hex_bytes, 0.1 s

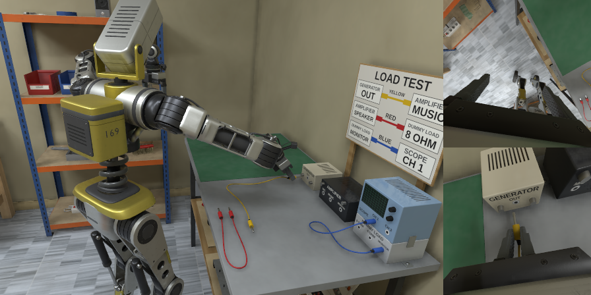R 322 587 1144, 59 79 13, 22 0 -98, 14. L -305 308 1366, 0 100 0, 81 0 -59, 110. Base. Camera 630, 1 37 93, 100 -3 0

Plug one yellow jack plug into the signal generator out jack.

83A80F830800800800FEF800800800800800800000800800800
